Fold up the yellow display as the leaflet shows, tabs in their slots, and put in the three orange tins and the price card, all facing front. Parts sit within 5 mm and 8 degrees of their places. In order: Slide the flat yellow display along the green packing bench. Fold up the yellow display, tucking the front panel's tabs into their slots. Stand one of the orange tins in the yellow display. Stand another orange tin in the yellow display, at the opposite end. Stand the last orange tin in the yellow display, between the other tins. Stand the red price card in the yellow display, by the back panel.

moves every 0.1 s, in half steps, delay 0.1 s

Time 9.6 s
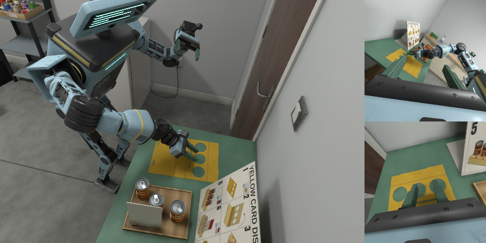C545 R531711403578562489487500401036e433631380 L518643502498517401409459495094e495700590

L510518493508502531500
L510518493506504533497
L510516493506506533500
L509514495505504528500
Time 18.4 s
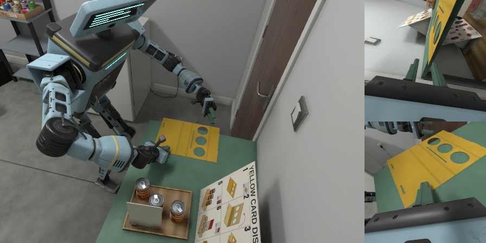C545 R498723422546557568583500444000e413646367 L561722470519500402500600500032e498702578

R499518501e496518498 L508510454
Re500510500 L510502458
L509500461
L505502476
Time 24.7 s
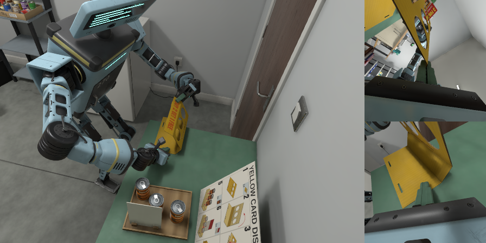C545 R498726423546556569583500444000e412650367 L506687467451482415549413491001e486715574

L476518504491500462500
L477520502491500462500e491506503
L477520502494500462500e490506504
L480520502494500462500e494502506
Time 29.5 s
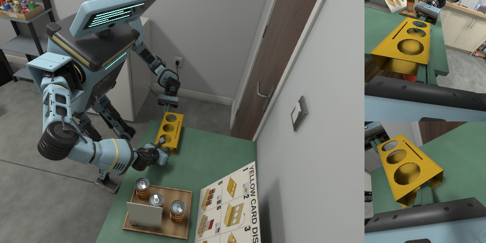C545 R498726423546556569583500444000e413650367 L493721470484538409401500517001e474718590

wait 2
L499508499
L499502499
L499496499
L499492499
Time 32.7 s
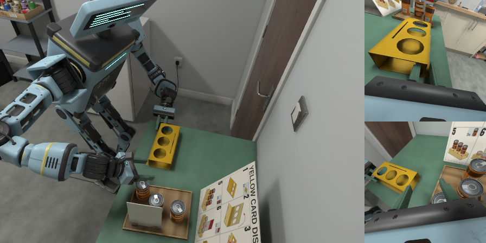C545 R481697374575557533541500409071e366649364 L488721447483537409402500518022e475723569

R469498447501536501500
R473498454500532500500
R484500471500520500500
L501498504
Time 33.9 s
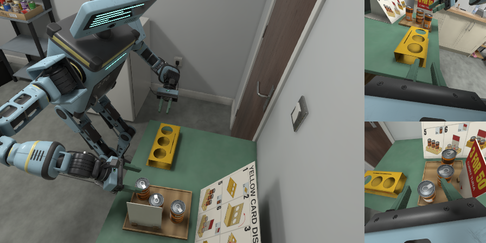C545 R475697363581557513516500401076e355654368 L492705466484538409401500517030e480717583

L499486542510494499500
L499486554511492497500
L499486559513492499500
L497488558513492499505
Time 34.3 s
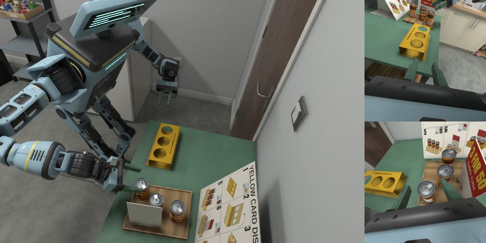C545 R475697363581557513516500401076e355654368 L491701477489545411401500512035e481713591

L499488554513492499500
L499488548511492500500
L498492530
hold
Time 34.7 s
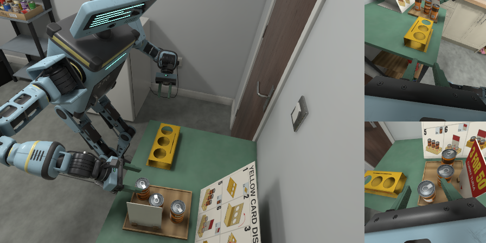C545 R475697363581557513516500401076e355654368 L491699488495553415400499506040e481708600

L500500500501500499500
hold
hold
R510514504
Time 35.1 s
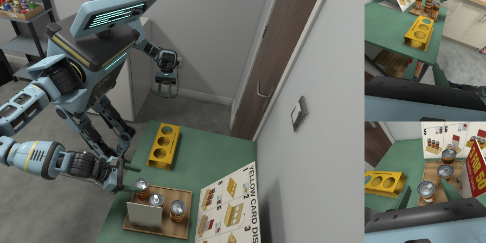C545 R475697363581557513516500401076e355654368 L491699488495553415400500506040e482707602

R520530506
R518542505
R513546502
R506544503
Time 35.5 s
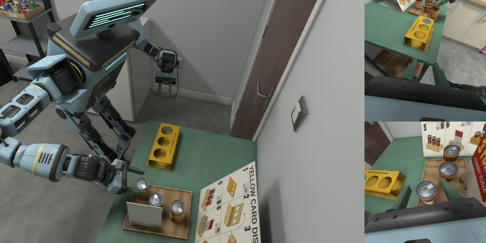C545 R479704364581557513516500401076e359653366 L491699488495553415400500506040e482707601

R503536500
R500520500
R500506500
hold
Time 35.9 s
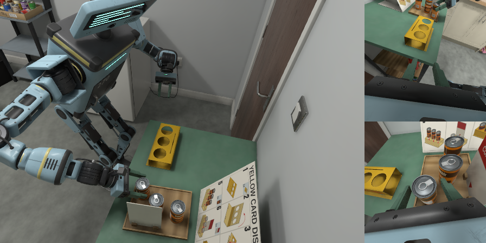C545 R479710365581557513516500401076e362652365 L491699488495553415400500506040e482707601

R499500499500500500460
R500500500500500500460
R500500500500500500460
R500500500500500500460
R500500500500500500490
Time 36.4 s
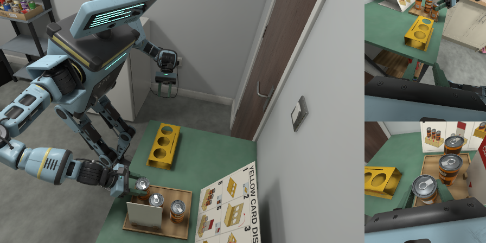C545 R479710365581557513516500401054e362652365 L491699488495553415400500506040e482707601

R500500500500500500490
R500500500500500500490
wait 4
R500470500
R500440503
R501426507500508500500
R503434511501518501500
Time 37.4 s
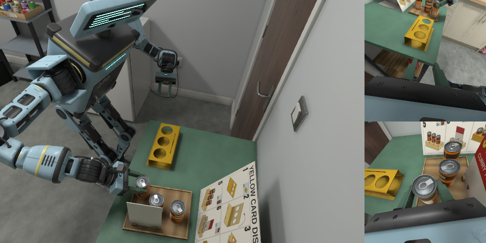C545 R479704365581557513516500401053e360652366 L491699488495553415400500506040e482707601

R505458514501526501500
R507482516500530500500
R505496517500532500500
R505500517500534500500
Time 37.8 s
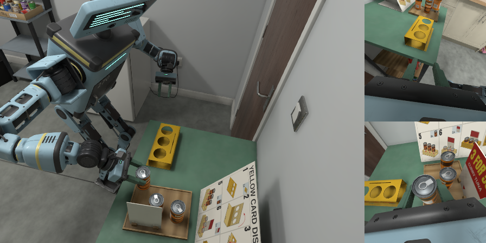C545 R480694367581558499499500400053e358652367 L491699488495553415400500506040e482707601

R505500517501534499500
R507498519501536499500
R505498520500536500500
R505500520500536500500
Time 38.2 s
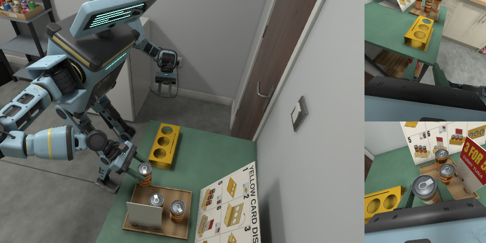C545 R481694371579558479474500404053e363651365 L491699488495553415400500506040e482707601

R504500518500536500500
R502500520500538500500
R504500521500538500500
R504500521500536500500e582478496
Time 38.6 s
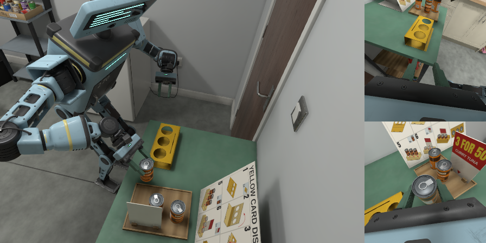C545 R482694375570558458449500414053e376648363 L491699488495553416400500506040e482707601

R501500521500536500500e585478502
R501500521500536500500e588482508
R499502523501536501500
R501498521500536500500
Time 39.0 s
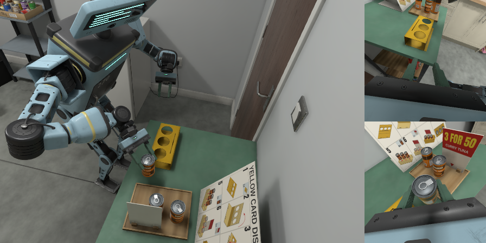C545 R482694380556557441428500431053e395644363 L491699488495553416400500506040e482707601

R501500521500536500500
R501500521500536500500
R501500521501536501500e578490530
R504500521500536500500e576482533 Le496502498
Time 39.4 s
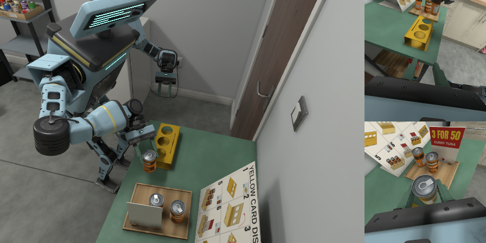C545 R482694384539558428412500453053e412643367 L491699488495553416400500506040e482707601

R504498521500536500500e570480536
R502498523500536500500e564480538 Le494496503
R499504523500536503500e560484537
R502496523500536500500e554478540
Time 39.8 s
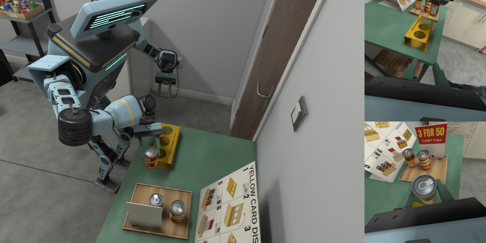C545 R483695389517558420402500479053e427639375 L491699488495553416400500506040e481708601

R501502524500536500500e553482541
R502498526501536499500e547474544 Le498494504
R501500524500536500500e543474545
R502500526500536500500e540478545
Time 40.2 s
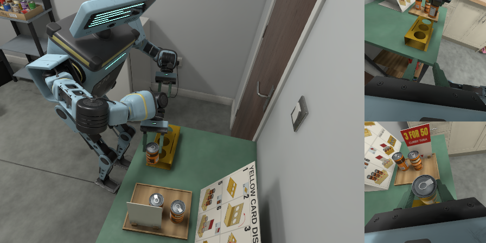C545 R483695394495558418400500506053e438634384 L491699488495553415400500506040e481707601

R504498527500536500500e534480542
R504498527500534500500e533488540
R501500527500534500500e530490540
R501502527501536501500e527494537
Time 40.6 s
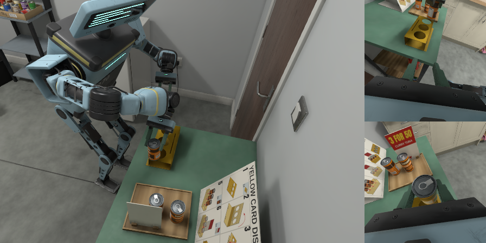C545 R484695399473557423406500533053e447631393 L491699488495553415400500506040e481707601

R501500521501528501500e519494529
R503496511
R500502503500502500500
hold
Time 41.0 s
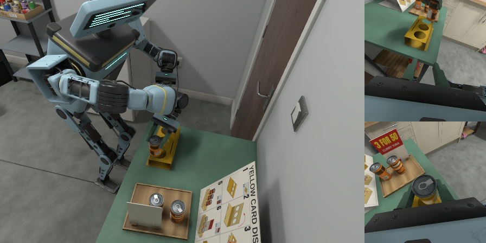C545 R484695403458557429414499550053e451630400 L491699488495553416400500506040e481707601

hold
hold
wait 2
R517504503500502500500e511498517
R534508506500504500500e523494539
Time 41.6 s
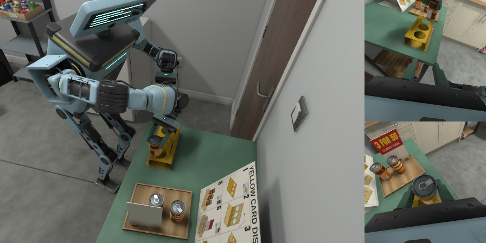C545 R484695403459558430414500550053e451629400 L491699488495553415400500506040e481707601

R530514508e522496537
R513516505e511498520
R501516501e507498513
R500514500e503496509
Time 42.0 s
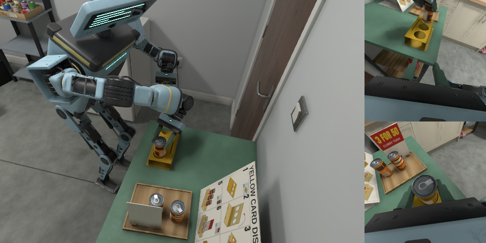C545 R489698404457557430414500552053e455629406 L491699488495553415400500506040e481707601

R500510500
hold
hold
hold
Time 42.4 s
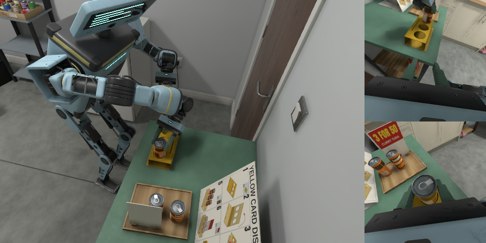C545 R489700404457557430414500552053e455629407 L491699488495553415400500506040e481707601

R500518500
R500538500
R500546500
R501540501
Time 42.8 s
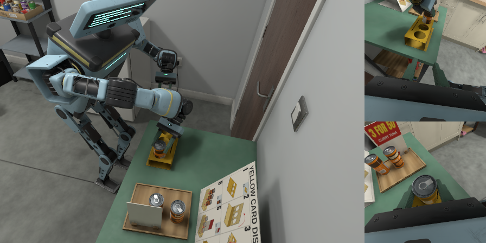C545 R489705404457558430414499552053e456632407 L491699488495553415400500506040e481707601

R500530500
R500520500500500500511
R500510500
hold
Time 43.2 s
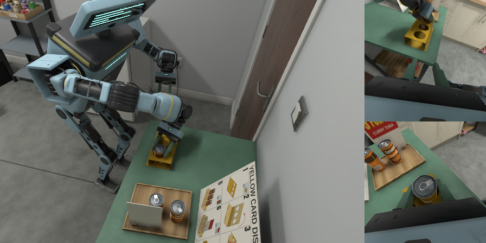C545 R489711404457558430414500552063e458636408 L491699488495553415400500506040e481707601

hold
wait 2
R500468500
R500438497
R499434487499498499500
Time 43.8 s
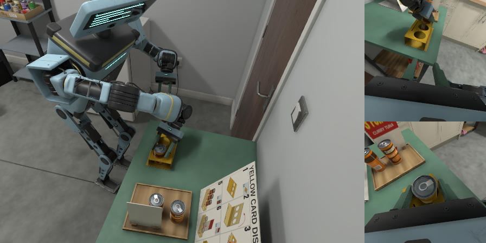C545 R489709404457557430414499552064e457635408 L491699488495553415400500506040e481707601

R499450473500494500500
R501470455500490500500
R503488434500486500504
R504498411500480500500
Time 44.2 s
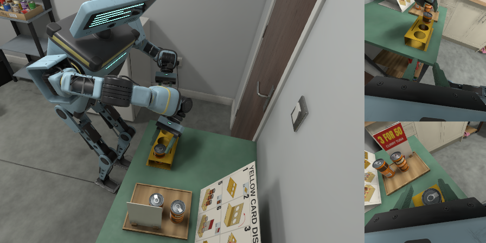C545 R489698398461558428412500548064e453627404 L491699488495553415400500506040e481707601

R503498395499478499506e459482454
R501498388499476499500
R503498387500474500503e444506435
R503500387500474500500e437528425
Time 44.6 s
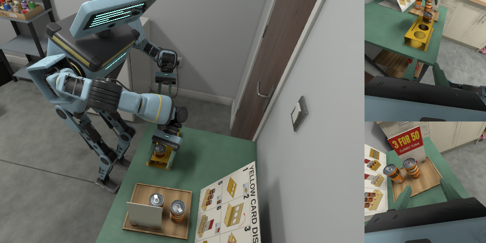C545 R490697377473557423406500534073e444624394 L491699488495553415400500506040e481707601

R501498388499476499500e432538426
R501498405499480499500e446530446
R500498428497484500500e458526462
R502498462e474518478
